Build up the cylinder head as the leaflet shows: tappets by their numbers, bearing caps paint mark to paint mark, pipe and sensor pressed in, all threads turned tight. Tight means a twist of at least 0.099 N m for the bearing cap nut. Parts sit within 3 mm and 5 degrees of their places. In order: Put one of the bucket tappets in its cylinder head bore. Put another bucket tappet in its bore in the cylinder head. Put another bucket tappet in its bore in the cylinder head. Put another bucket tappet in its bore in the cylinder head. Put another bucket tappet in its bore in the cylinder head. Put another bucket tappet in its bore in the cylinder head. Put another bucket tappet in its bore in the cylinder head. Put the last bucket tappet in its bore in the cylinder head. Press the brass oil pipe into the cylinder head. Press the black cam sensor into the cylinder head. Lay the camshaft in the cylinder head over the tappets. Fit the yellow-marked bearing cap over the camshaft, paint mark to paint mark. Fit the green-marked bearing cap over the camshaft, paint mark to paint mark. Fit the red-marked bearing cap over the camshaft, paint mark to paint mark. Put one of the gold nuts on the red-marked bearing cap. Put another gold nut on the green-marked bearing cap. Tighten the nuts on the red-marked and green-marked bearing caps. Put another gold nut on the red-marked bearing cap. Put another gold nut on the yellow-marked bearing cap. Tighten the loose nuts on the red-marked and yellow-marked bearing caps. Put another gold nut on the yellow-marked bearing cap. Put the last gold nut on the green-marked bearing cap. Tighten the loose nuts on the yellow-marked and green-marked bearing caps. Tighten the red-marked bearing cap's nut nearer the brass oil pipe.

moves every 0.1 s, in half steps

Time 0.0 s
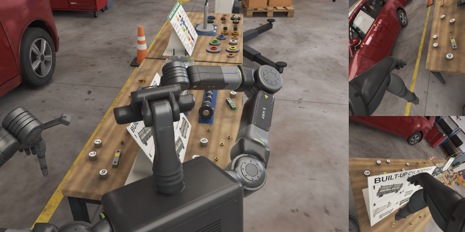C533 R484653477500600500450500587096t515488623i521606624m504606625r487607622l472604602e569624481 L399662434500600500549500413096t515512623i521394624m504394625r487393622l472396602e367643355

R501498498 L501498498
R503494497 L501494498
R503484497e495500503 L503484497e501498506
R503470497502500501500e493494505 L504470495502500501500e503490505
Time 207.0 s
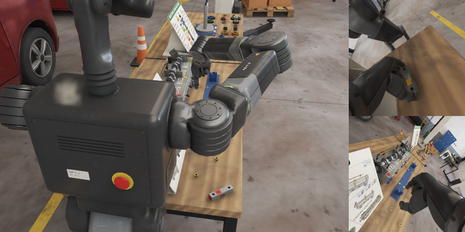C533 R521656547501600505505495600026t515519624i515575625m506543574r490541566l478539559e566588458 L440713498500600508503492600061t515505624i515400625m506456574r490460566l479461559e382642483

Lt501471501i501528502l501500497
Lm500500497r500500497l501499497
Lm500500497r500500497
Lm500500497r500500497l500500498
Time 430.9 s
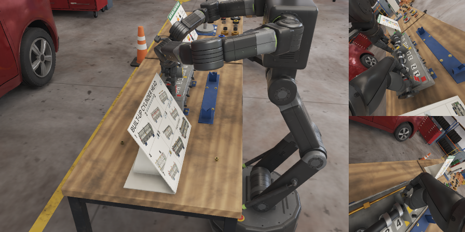C533 R488671629499600500454500589000t511535623i518556625m507545562r490543556l478541551e546618671 L496671578500600501490501401000t520464624i516442626m506455563r490458556l478458551e526601489

Rt510514495i501485494 Lt496485495i503516494r500499500
Rt502503499i500496499 Lt499496499i501504499r501500500
Rt500499500i500501500 Lt500501500i500499500
Rt500499500i500501500 L504498501i500499500r500501500
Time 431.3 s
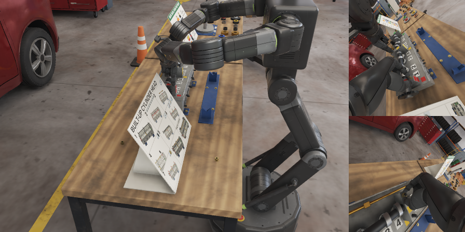C533 R489671629499600500454500589002t511535623i518558626m507545562r490543556l478541551e546617671 L497671578500600501490501401002t519465625i516440626m506455563r491457556l478458551e526600489

Rt500498500i500501499 Lt501502500i500499500
Rt500497500i500501499 Li500498500
Rt501494500i499505499m500499503r500499502l500499501 Lt499506500i499494499m500500502r500501502l500501501
Rt502496501i497505500m500499507r501497504l500499503 Lt497505500i499495499m500503504l501502505
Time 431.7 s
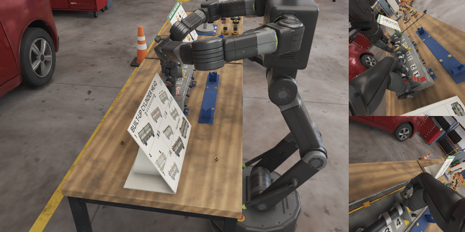C533 R489671629500600500454500589009t511530623i518563625m507544564r490542557l478541551e546617671 L497671578500600501490501401009t519469625i515436626m506455564r490459557l478459552e526601489

Rt503497501i497505500m500498507r500498506l501497504 Lt496504500i499497500m500500505r500501506l500501503
Ri498501500m500500506r500499504l501499506 Lm500502505r500501504l501502504
Rt502500500m500500505l501500504 Lt498501500i500501500m500500507l501502503
R502498504m499501503r500500502l500500502 L503496503r500500502
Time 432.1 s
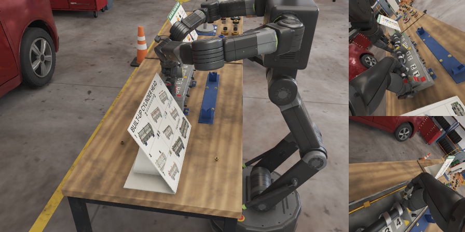C533 R489671629500600500454500589011t514528624i515566625m507543572r490540562l479539557e546617671 L497671578500600501490501401011t516472625i515434626m507457571r491460562l479462557e526601489

Rt501500500m499500502r500500502l500500502 Lm500499504l500500502
Rm500500501r500500502 Lr500500502
Rm500500501r500500502 Lr500500502
Rr500500502l501500501 Lr500500502l500499501
Rr500500502
R502488501e496482499 L502484501l500500501
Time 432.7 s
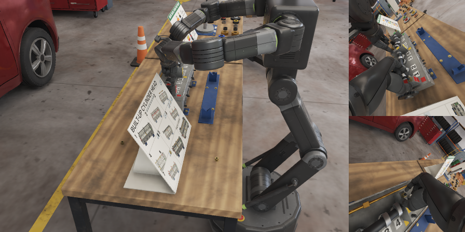C533 R489671629500600500454500589011t515528624i515566625m506543574r490540566l479539559e546617672 L497671579500600501490501401011t516472625i515434626m507457574r491460565l479461559e526601489

R502474501e495464503 L502464501
R502460501e492450501 L502440501
R504454501e495448503 L504424501
R503454500e494456498 L504410501
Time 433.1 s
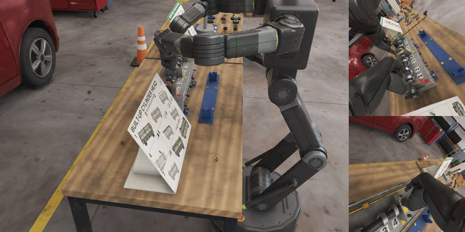C533 R489665629499600500454500589011t515528624i515566625m506543574r490540566l479539559e545608672 L496662579499600501490501401011t516472625i515434626m507457574r491460566l478461560e527595488

R502464501e495466496 L504400501
R502478501e498480499 L502398501498500499500
Re500492500 L502402501
L502418501
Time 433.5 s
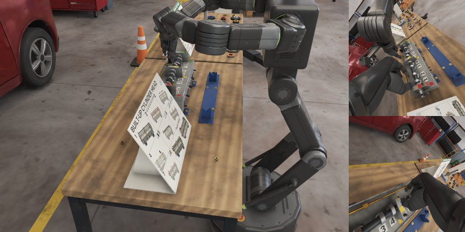C533 R489659629500600500454500589011t515528624i515566625m506543574r490540566l479539559e544603672 L497639579500600500490500401011t516472625i515434626m507457574r491460566l478461560e529586487

L502442501
L502466501
hold
hold
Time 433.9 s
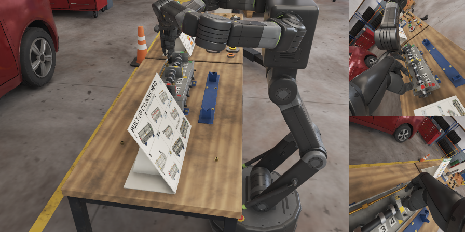C533 R489659629500600500454500589011t515528624i515566625m506543574r490540566l479539559e544603672 L497631579500600500490500401011t516472625i515434626m507457574r491460566l478461560e529583488

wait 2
L504498501
B499501499
B498503498
B495506496
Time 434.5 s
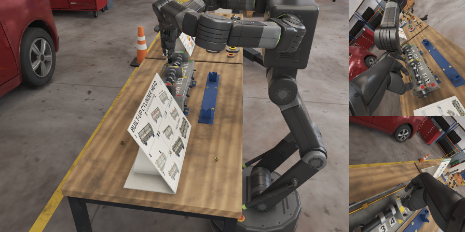C533 R489659629500600500454500589011t515528624i515566625m506543574r490540566l479539559e545603672 L497631579500600500489500401011t516472625i515434626m507457574r491460566l478461560e529583487

B492509493
B490512491
B488516489
B486519487
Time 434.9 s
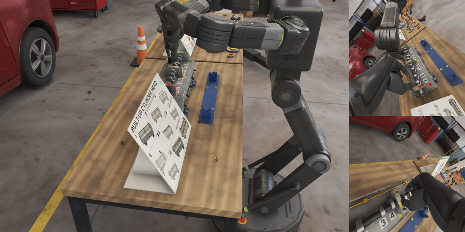C533 R494659627500600500457500590011t515528624i515566625m506543574r490540566l479539559e550603668 L500631576500600500487500401011t516472625i515434626m507457574r491460566l478461560e530583483

B483521485
B481523483
B479526481
B477529479
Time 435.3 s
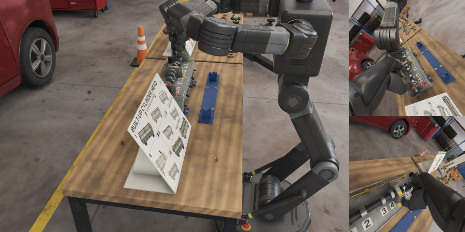C533 R502659621500600500461500592011t515528624i515566625m506543574r490540566l479539559e561603659 L506631570500600500482500402011t516472625i515434626m507457574r491460566l478461560e531583476

B475532477
B474535475
B472537473
B470539472
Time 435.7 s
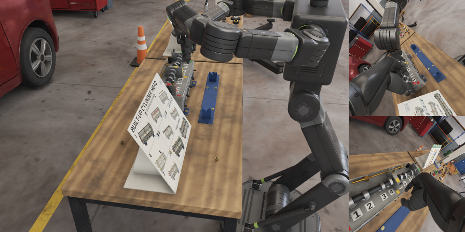C533 R514659612500600500468500595011t515528624i515566625m506543574r490540566l479539559e575603646 L514631561500600500474500403011t516472625i515434626m507457574r491460566l478461560e532583466

B467542470
B466544469
B465546467
B464547466
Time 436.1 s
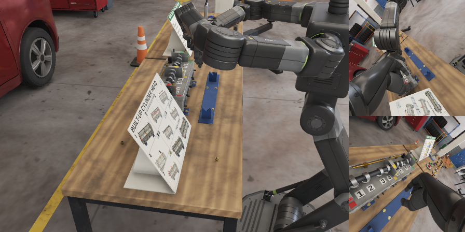C533 R528659600500600500478500597011t515528624i515566625m506543574r490540566l479539559e593603628 L524631549500600500465500406011t516472625i515434626m507457574r491460566l478461560e532583452

B462550464
B461551464
B460552463
B459555461
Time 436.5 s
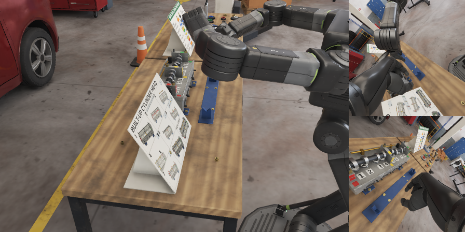C533 R541659586500600500487500599011t515528624i515566625m506543574r490540566l479539559e610603604 L531631535500600500456500410011t516472625i515434626m507457574r491460566l478461560e530583437

B458557460
B457556460
B456558459
B456559458
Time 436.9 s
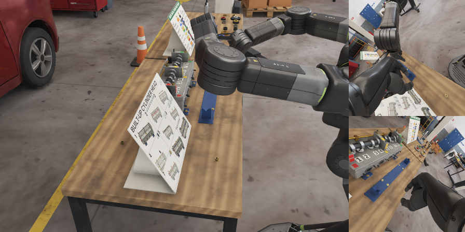C533 R557659564500600500501500600011t515528624i515566625m506543574r490540566l479539559e626603576 L541631515500600500444500417011t516472625i515434626m507457574r491460566l478461560e527583420

B455559458
B455559458
B455560458
B455561457
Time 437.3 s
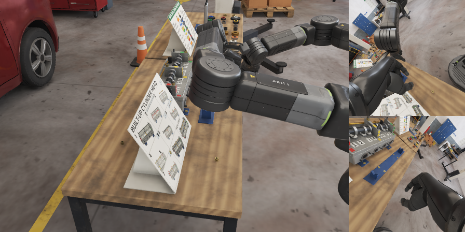C533 R570659541500600500514500599011t515528624i515566625m506543574r490540566l479539559e639603544 L547631495500600500434500425011t516472625i515434626m507457574r491460566l478461560e520583402

B455560457
B454561456
B455560457
B456559458
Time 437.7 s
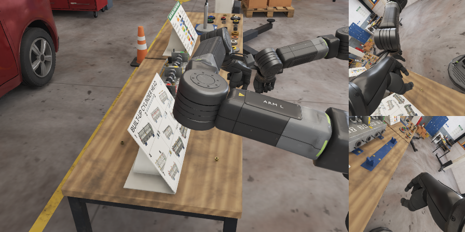C533 R579659517500600500527500596011t515528624i515566625m506543574r490540566l479539559e649603511 L550631474500600500425500434011t516472625i515434626m507457574r491460566l478461560e512583386

B455559458
B456558459
B457557460
B457557460
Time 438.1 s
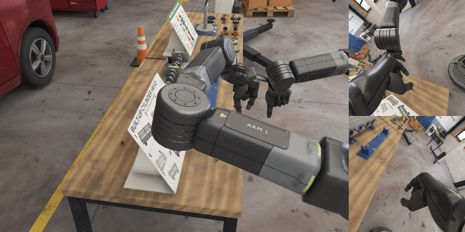C533 R585659493500600500539500592011t515528624i515566625m506543574r490540566l479539559e653603477 L551631454500600500417500444011t516472625i515434626m507457574r491460566l478461560e501583371

B459555461
B459554462
B461552463
B462550464
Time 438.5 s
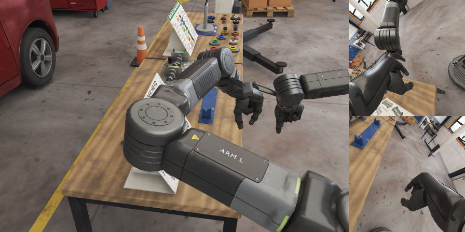C533 R587659472500600500548500588011t515528624i515566625m506543574r490540566l479539559e653603446 L549631437500600500412500453011t516472625i515434626m507457574r491460566l478461560e490583358

B463548465
B464547466
B465546467
B467543469
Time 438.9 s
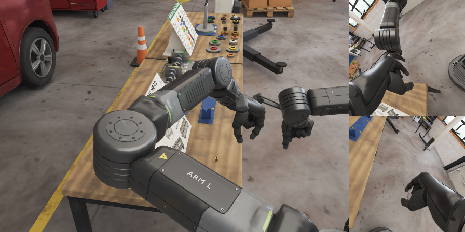C533 R587659449500600500558500581011t515528624i515566625m506543574r490540566l479539559e651603419 L546631419500600500407500464011t516472625i515434626m507457574r491460566l478461560e479583349

B468541471
B470539472
B472536474
B474533476
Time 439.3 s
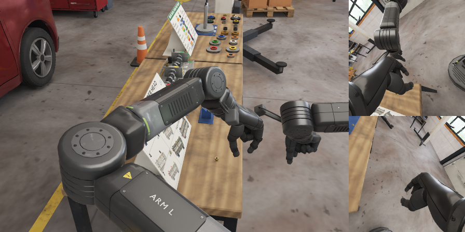C533 R586659434500600500564500577011t515528624i515566625m506543574r490540566l479539559e646603397 L542631407500600500404500471011t516472625i515434626m507457574r491460566l478461560e470583341

B476531478
B478528480
B480525482
B482523483
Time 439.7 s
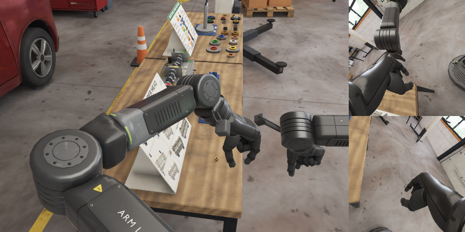C533 R583659420500600500570500572011t515528624i515566625m506543574r490540566l479539559e642603381 L538631396500600500402500478011t516472625i515434626m507457574r491460566l478461560e462583337

B484520485
B486517488
B489514490
B491511492
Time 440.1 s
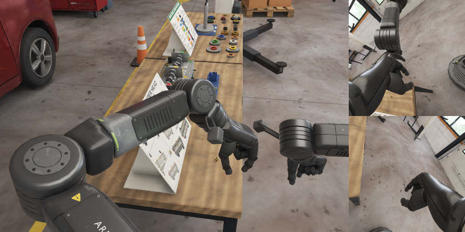C533 R582659412500600500572500569011t515528624i515566625m506543574r490540566l479539559e639603371 L535631390500600500402500482011t516472625i515434626m507457574r491460566l478461560e457583334

B493509494
B496506496
hold
L503498500 B501502499
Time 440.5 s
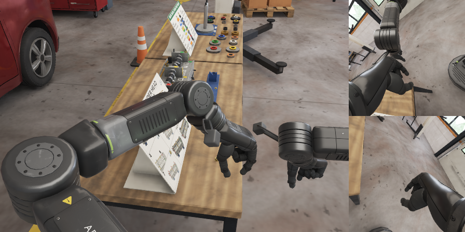C533 R581659410500600500573500568011t515528624i515566625m506543574r490540566l479539559e637603368 L534631388500600500401500483011t516472625i515434626m507457574r491460566l478461560e455583333

B506506498
B511511496
B517516494
B522522492
